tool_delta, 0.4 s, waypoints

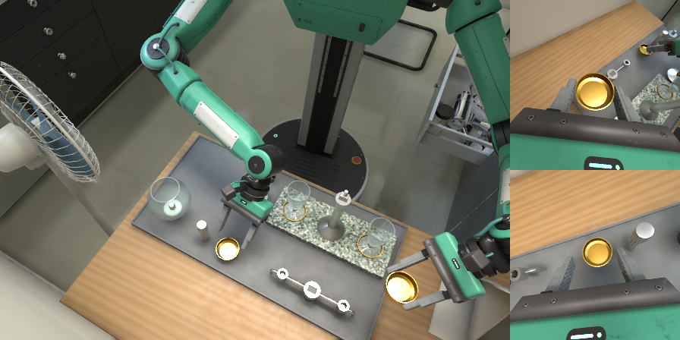R -54 845 354, -37 78 -50, -80 1 60, 68. L 276 702 190, -75 64 -18, -24 -1 97, 58. Base. Camera 925, 0 84 54, 100 0 0

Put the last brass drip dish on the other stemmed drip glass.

R490502547496500504500 L500500500500500500494 B500500500
